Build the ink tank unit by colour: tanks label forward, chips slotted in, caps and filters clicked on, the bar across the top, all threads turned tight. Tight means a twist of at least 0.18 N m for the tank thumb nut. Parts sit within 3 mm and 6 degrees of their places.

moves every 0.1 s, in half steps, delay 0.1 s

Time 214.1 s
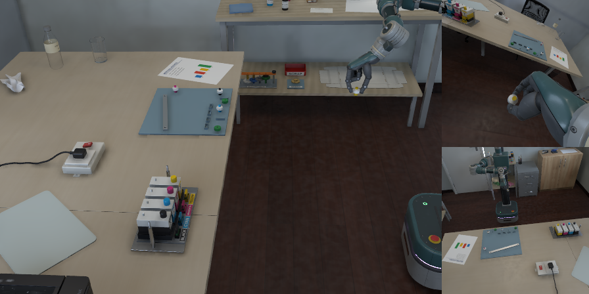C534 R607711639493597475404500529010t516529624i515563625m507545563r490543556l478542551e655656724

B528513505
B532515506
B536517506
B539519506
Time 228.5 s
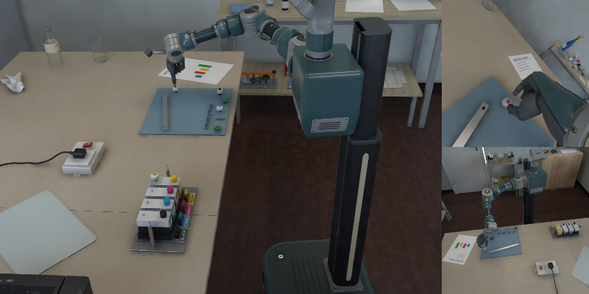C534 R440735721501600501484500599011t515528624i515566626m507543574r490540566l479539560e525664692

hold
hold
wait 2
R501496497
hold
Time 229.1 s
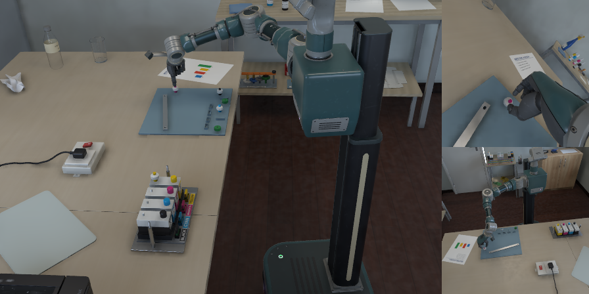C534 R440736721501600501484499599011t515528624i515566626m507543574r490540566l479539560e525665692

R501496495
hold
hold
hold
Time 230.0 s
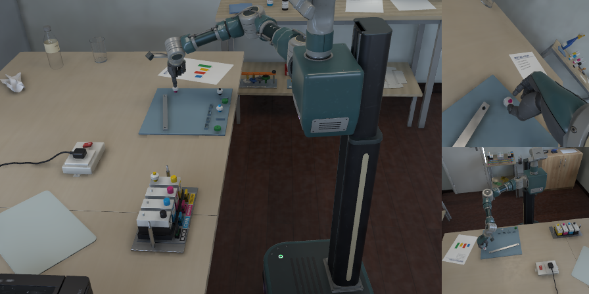C534 R440738722501600501485499599011t515528624i515566626m507543574r490540566l479539560e524665692

R501506497t500504500i501494500
Rt500504500i501495500
Rt500505500i501494500
R503498498
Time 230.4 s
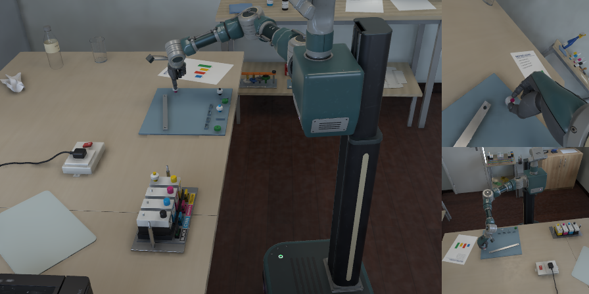C534 R440741722501600501485499599004t515532624i516559626m507543574r490540566l479539560e524666692

Rt500505500i500494500
Rt500504498i500495498
R502496499t501509497i502490496m500500498r500500498l500500498
R502476496t502514495i503486494m500500497r500500497e499488503
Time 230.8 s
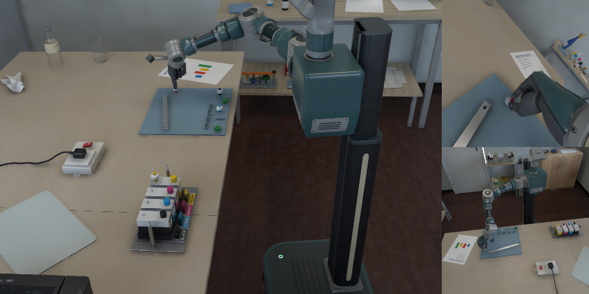C534 R440740722501600501485499599000t515534625i516556627m507543574r490540566l479539560e524666692

R501448490t502515495m500500497r500500497l501500497
R501418469500494500500t502516495i502486495m500500497r500500497
R502404446500488500500m500500497r500500497l501501497
R503410416500484500500i501486494m500500497r500500497
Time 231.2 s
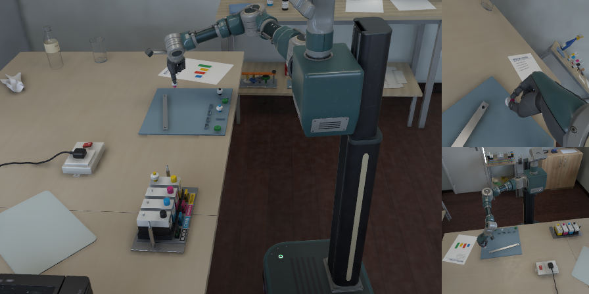C534 R440731719501600501484499599000t514535624i518555626m507543571r490540563l479539557e526663693

R500428392500480500500m500500497r500500497l500500498
R500450375500476500500t503515495m500500497r500501497l500500498e499484498
R499464369500474500500
R502478366499474498500m500500497r500501498l500501498
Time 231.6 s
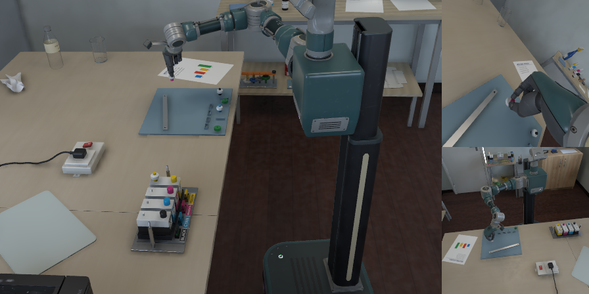C534 R440715695500600502468499595000t514535624i516555625m507543566r490540559l479540553e528659693

R501486364499472498500
R502492366499472498500
R502492366498474501500m500501499r499501499l500501499e458484478
R502494366498474501500
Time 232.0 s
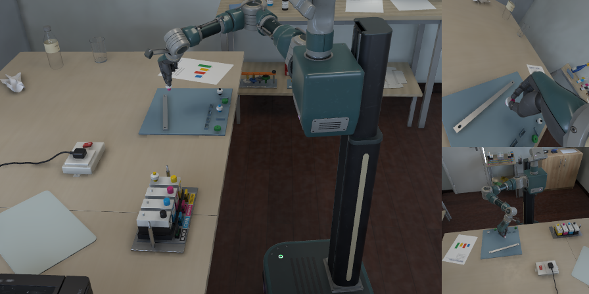C534 R439712667501600502450499586000t515535624i516555625m507543564r490541557l479541552e521657690

R501492364500472500500
R501492364499472498500m500501499r500501499
R502492366499474498500e437484453
R500492367497474499500e434482445
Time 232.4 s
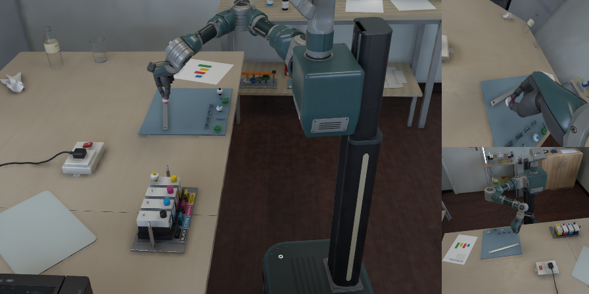C534 R439711639500600502434499575000t515535624i516555625m507545563r490542556l478542551e508654681

R502492366498472501500e437482442
R502492366498472501500e437486434
R501492368500474500500e437488426
R500490367500474500500e439492422
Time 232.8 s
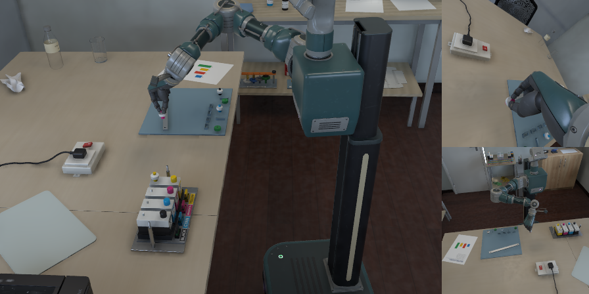C534 R438709614500600501422499562000t515535624i516555625m507545563r490542556l478542551e497651671

R500490367500474500500e443492417
R502492366498472501500e449494411
R500492367498472501500e456496410
R500492367500474500500e460498405
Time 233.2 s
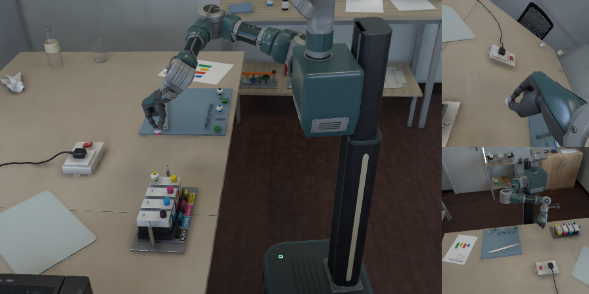C534 R438708582500600501410499543000t515535624i516555625m507545563r490542556l478542551e482648648

R500492367500474500500e466498404
R502494366498474501500e472502403
R501494368498472501500e479502403
R500500375498474501500e485508405
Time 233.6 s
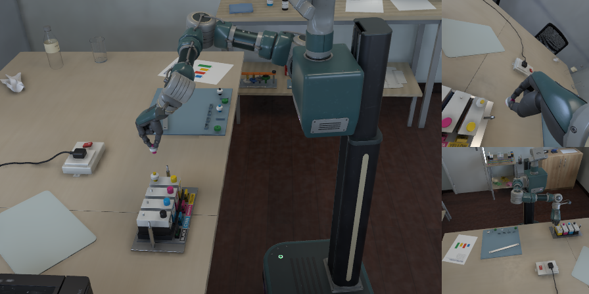C534 R437706558500600501404500528000t515535624i516555625m507545563r490542556l478542551e477648632

R501510389498478501500e491512415
R501532426498486501500
R502550462498492501500
R501552490
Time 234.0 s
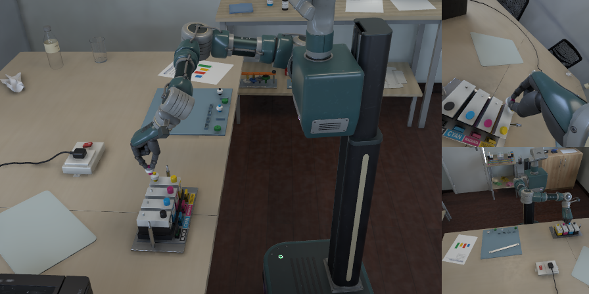C534 R437709535500600501401500512000t515535624i516555625m507545563r490542556l478542551e475650614

R502542499
R503524501
hold
hold
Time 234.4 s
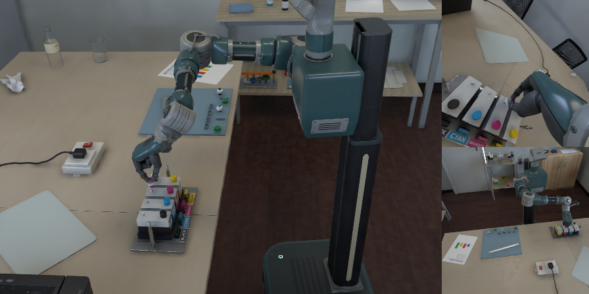C534 R437718534500600500401500511000t515535624i516555625m507545563r490542556l478542551e474656613

hold
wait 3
R501500502
hold
hold
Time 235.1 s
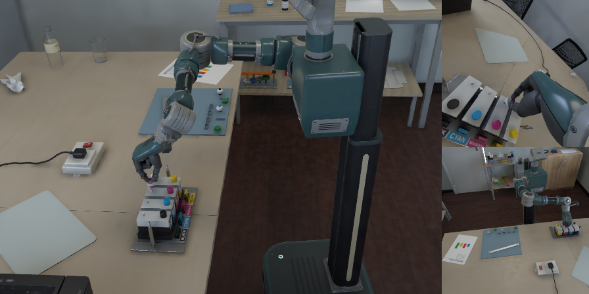C534 R437718534500600500401500511000t515535624i516555625m507545563r490542556l478542551e474656613

hold
R502500496501500502500
R501502495503500505500
R502506492505500509500
R500508493505500509500
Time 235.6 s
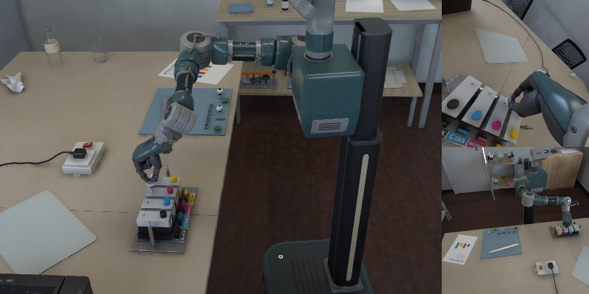C534 R437719534498600501401498511000t515535624i516555625m507545563r490542556l478542551e474656613

R502510496
R502510499
R503510501
R502510499
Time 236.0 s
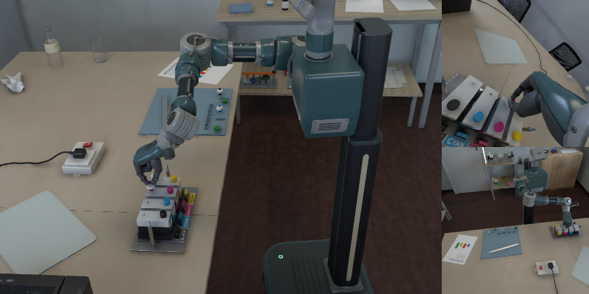C534 R437721533494600503401494511000t515535624i516555625m507545563r490542556l478542551e474657611

R502508499e500502500
R502504499e501494497
Re500500500
hold
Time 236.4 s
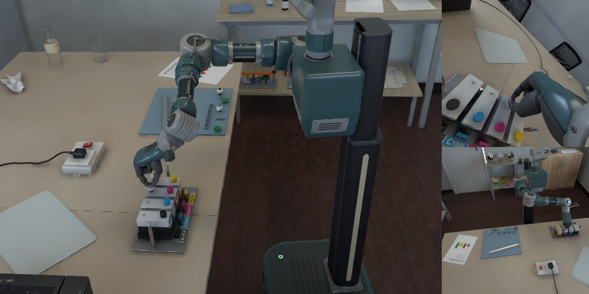C534 R437722533494600503401494511000t515535624i516555625m507545563r490542556l478542551e474656610

hold
R503510498
R503518498
R503524498t504516495i502487495
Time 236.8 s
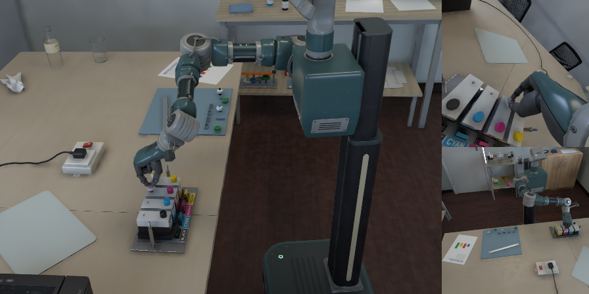C534 R437722533494600503401494511000t514535624i516555625m507545563r490542556l478542551e474657610

R503532501
R503538501t502515495i502486494
R503544498
hold
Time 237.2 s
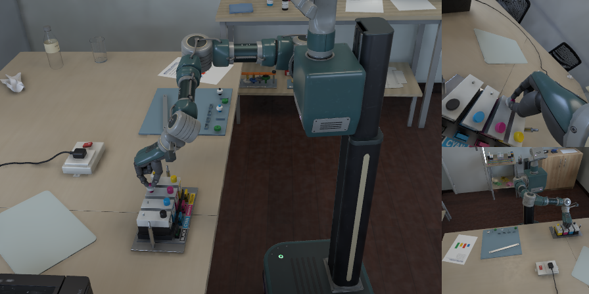C534 R436722533492600502401492511000t514534625i516554625m507545563r490542556l478542551e474658610

R504544500
hold
hold
R504522500501500497500t501508498i501493498
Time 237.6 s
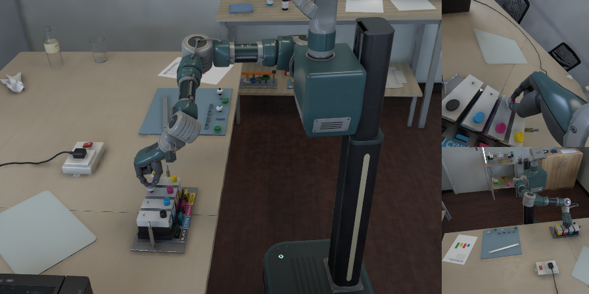C534 R436722533492600502401492511000t514534624i516554625m507545563r490542556l478542551e474658610

R503504498502500499500t501500500i500501500e501492497
R502500499t500499500
R502498499500500500500t500498500i500501500
Rt501498500i500502500
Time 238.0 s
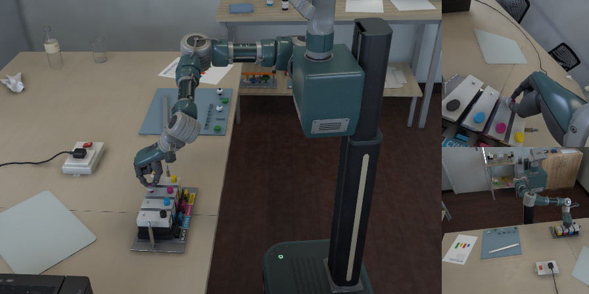C534 R436722533493600503401492511002t513533624i516555625m507545563r490542556l478542551e474657610

R504496502t501500500i500501500
R504480511t501495500i499507500m500500502r500499501l500499501
R505464529t502494500i499508500r500497503l500500503
R509466573t501496500i499507500m500499507r500498506l500499504
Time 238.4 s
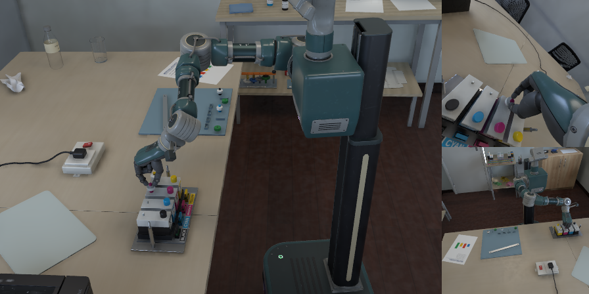C534 R437721534492600503401492511005t514531624i516557625m507545563r490542556l478542551e474656611

R513482612499500498500t501499500m500497506l501497504e511480611
R519494634t500501500i499502501m499499506r500500503l501498504e522484630
R523498634m499500505r500500502l501499504e531492632
R527500632501500497500r500500502e543496632
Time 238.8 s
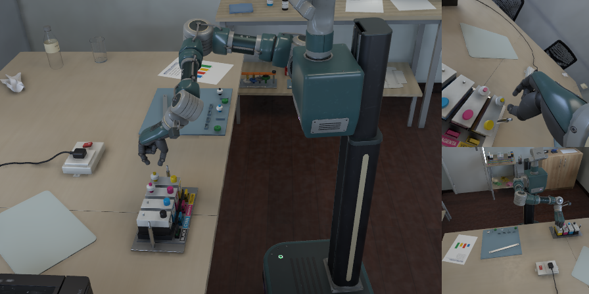C534 R440716558493600502401493511011t515528624i515565626m506543571r490540562l479539557e479651639

R528500629r500500502e555496628
R532500629501498497500m500500501r500500502e568500623
R537502629501498497500m500500501r500500502e581504622
R538500628501500497500
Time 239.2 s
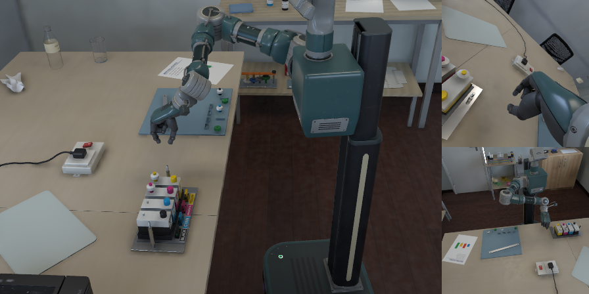C534 R445716583494600502401494511011t515528624i515566626m506543573r490540565l479539559e488651659

R540500627501500497500
R544500625501500497500
R546500626501500497500
R550500624501500497500
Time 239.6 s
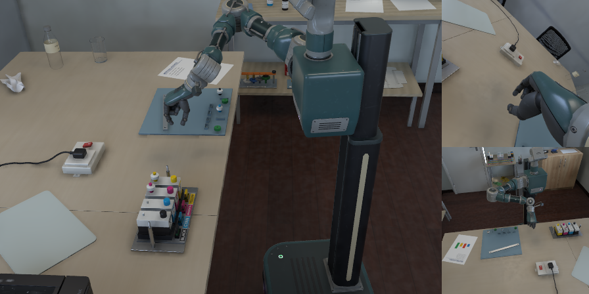C534 R454716614496600502401496510011t515528624i515566626m506543574r490540566l479539559e518656688

R553500622
R555500621
R557500620499500498500
R561504619e671550509
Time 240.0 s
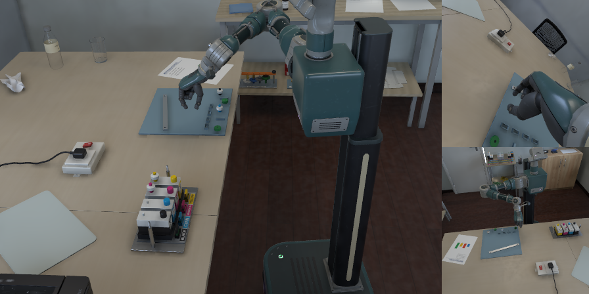C534 R464717637497600502401497510011t515528624i515566626m506543574r490540566l479539559e543663698

R563510618501500497500e658554490
R564522613e646548477
R562538605e629538468
R554556587e601526468
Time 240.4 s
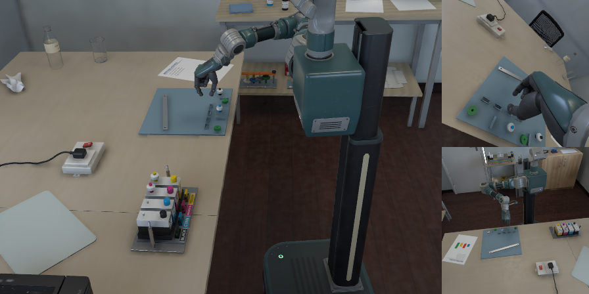C534 R479720665499600501401499510011t515528624i515566626m506543574r490540566l479539559e583675695

R541570564
R523566535
R510552513
R502528499
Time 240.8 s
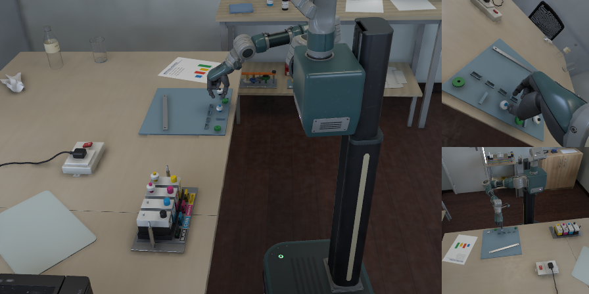C534 R487732676500600501400499510011t515528624i515566626m506543574r490540566l479539559e592676692

R501510497
hold
hold
R502506499501502497500
R502514499500502496500
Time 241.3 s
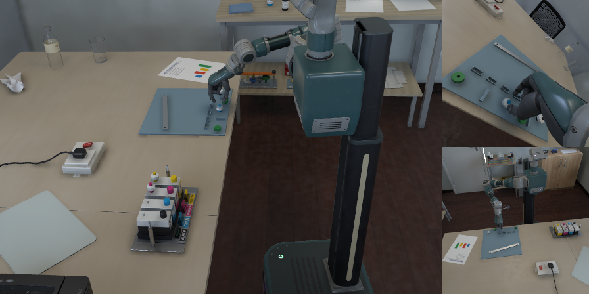C534 R487736677500600502400499510011t515528624i515566626m506543574r490540566l479539559e592676692

R502520499
R500520500t500503500i501495500e500508500
R500514500t500505500i501493500e502508499
R501508497t500505500i501493500
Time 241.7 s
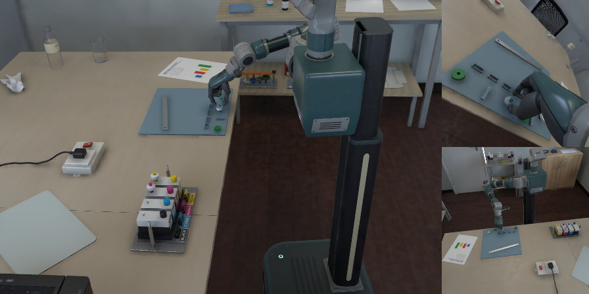C534 R487740677502600502401502511010t515529624i515565626m506543574r490540566l479539559e591676692

Rt500505500i501493500
Rt500505500i501493500
Rt500505500i501493499
Rt501503499i501494498
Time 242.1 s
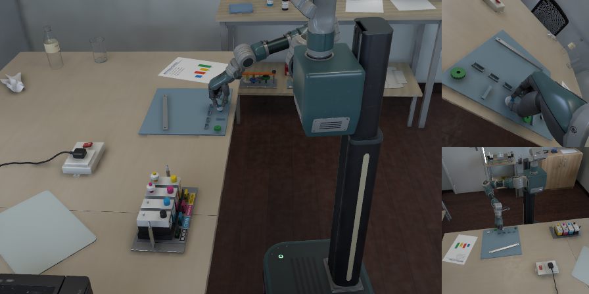C534 R488741677502600502401501511001t515534625i516556627m506543574r490540566l479539559e590676692

Rt501509497i501490496m500500498r500501498l500500499
R499496498t502515494i502485494m500500497r500500497l501500497
R498474497t502516494m500500497r500500497
R495448491i503485494m500500497r500500497l501501497
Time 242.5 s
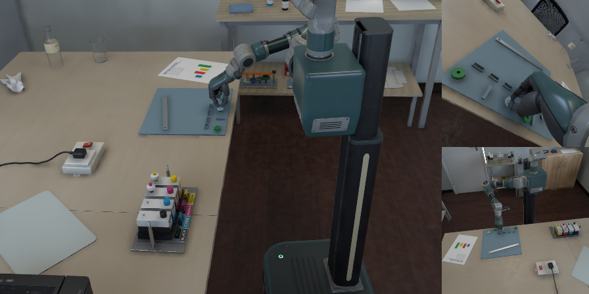C534 R487740677502600501401502511000t515535624i516554626m506543572r490540564l479539557e591676692

R487420473500498500500i503484494m500500497r500500497e489500504
R473404449500494500500m500500497r500500497l500500498
R455412422500492500500t501510497i501489496m500500497r500500497l500500498
R443432401500490500500t502512497i501487495m500500497l500500498
